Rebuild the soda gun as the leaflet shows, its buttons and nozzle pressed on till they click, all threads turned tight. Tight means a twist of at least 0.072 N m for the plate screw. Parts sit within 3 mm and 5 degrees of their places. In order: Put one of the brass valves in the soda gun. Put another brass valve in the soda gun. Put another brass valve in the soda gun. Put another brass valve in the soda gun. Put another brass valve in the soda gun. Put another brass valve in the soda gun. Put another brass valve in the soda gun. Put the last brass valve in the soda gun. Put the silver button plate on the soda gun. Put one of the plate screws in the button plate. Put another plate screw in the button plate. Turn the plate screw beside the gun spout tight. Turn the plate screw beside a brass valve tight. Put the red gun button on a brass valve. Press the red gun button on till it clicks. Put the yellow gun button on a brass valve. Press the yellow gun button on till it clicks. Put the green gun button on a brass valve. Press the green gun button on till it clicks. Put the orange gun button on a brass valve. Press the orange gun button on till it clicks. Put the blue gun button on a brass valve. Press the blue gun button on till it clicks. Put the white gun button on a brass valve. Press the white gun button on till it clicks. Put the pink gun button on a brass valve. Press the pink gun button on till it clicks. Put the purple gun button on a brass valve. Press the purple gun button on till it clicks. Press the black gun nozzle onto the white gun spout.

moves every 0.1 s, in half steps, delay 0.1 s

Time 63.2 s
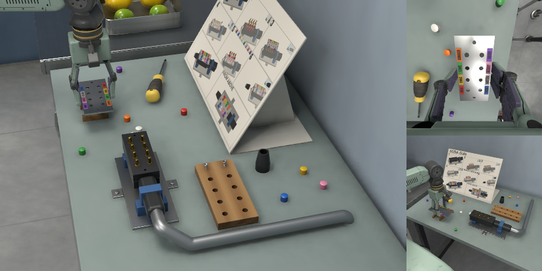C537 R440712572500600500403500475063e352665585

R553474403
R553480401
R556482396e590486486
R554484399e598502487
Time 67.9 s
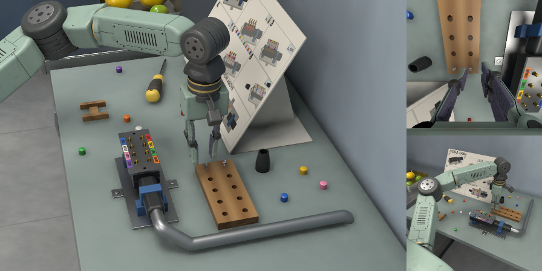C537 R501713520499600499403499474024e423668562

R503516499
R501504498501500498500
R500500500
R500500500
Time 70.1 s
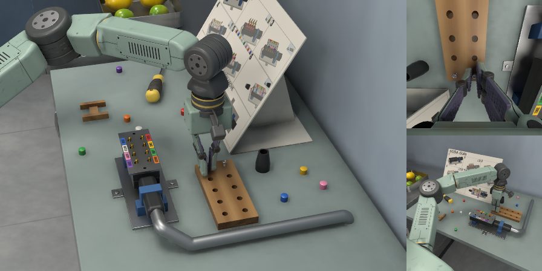C537 R503720520500600500403500474008e424671562

R498468499
R489448495
R474442488500498500500
R457444478500496500500
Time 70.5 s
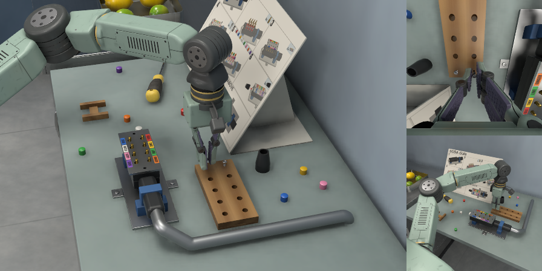C537 R502715520500600500403500474008e423669562

R441454469500494500500
R428462461500494500500
R419470457500494500500
R416478458499494502500
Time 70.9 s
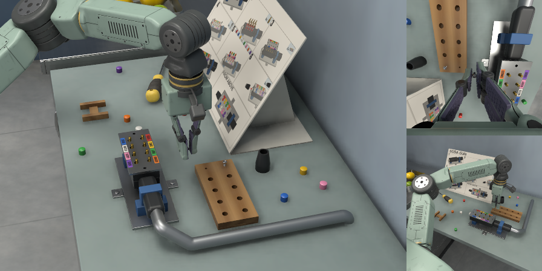C537 R491705514501600500404501471008e417662564

R421486460499494502500
R440498468e489510515
R460508477499498502500e501526513
R479514488e505522509
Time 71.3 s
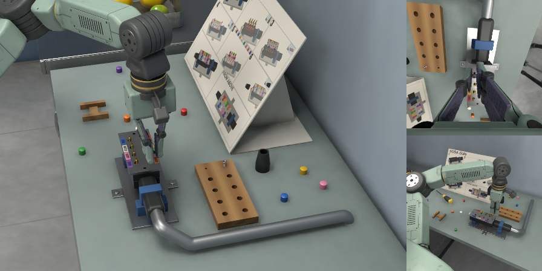C537 R475701506501600500405501468008e411659567

Re503508503
hold
hold
hold
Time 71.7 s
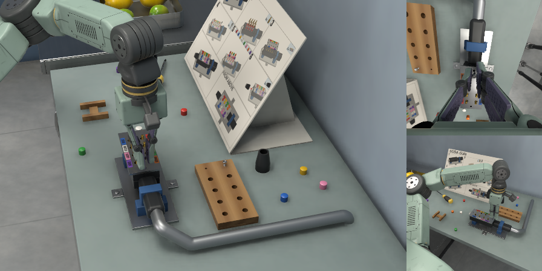C537 R473703504500600500406500467008e412662568

R500502500
R500506500
R503510499
R503512499
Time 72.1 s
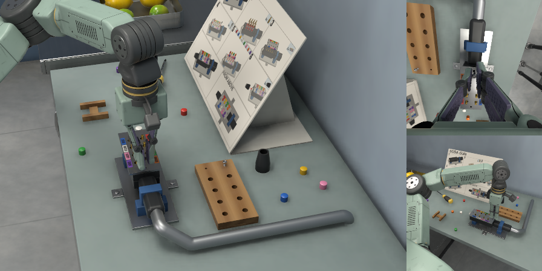C537 R473704504500600500406500467008e412662568

R500510500
R499510502
R500510500
R500510500
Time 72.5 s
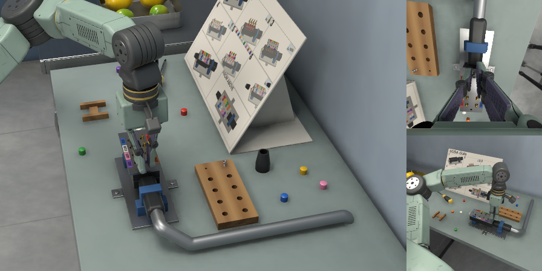C537 R473706504500600500406500467008e412663569

R500510500
R500510500
R500508500
hold
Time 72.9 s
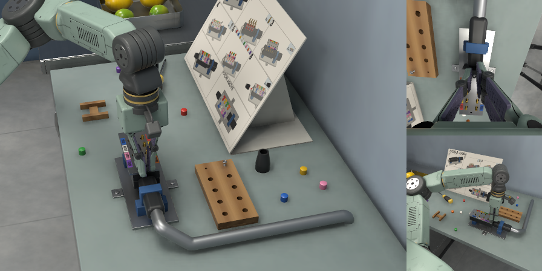C537 R473708504500600500406500467008e412664569

hold
R500502500500500500505
R500498500
R504480502
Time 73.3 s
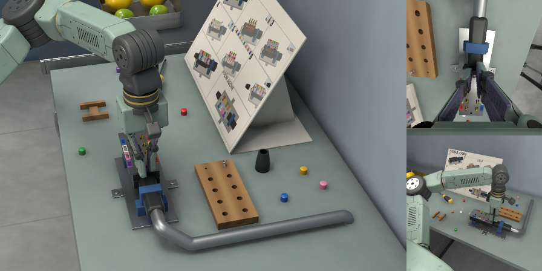C537 R473708504500600500406500467008e412664569

R509458504500500500509
R525448513
R544454524502502501500
R569466538502504501500
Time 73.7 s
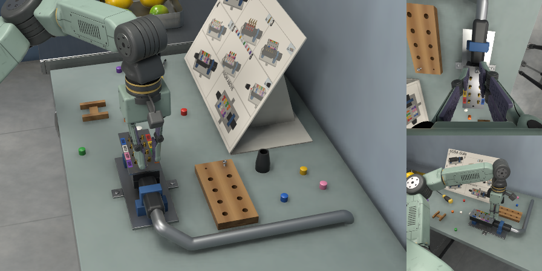C537 R475701505500600500406500467020e413662567

R581480545500506500500
R591492552500506500500
R589502551501506498500
R584514547501506498500
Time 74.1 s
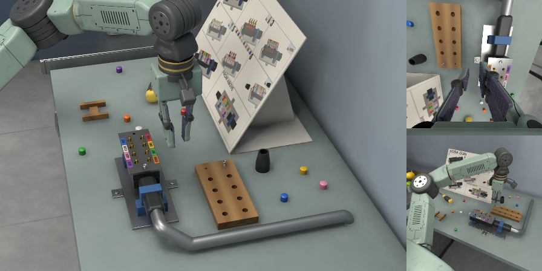C537 R491696514499600499404499471020e419662562

R572526539
R561542534501504498500
R549554527501504498500
R535564520501504498500
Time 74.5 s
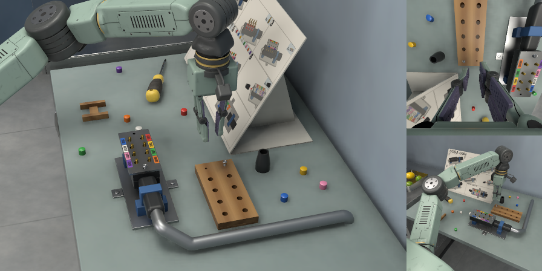C537 R506701522499600499404499474020e427666557

R523564513501504498500
R510556507
R504542502
R502522501
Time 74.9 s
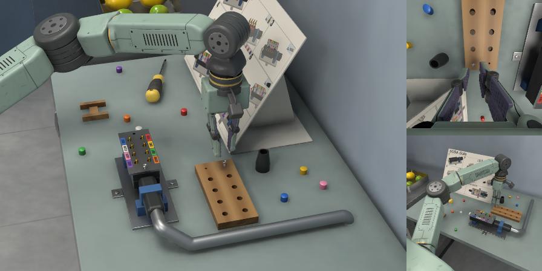C537 R511713525500600500403499476020e429673557

R500508500
hold
hold
R500508500
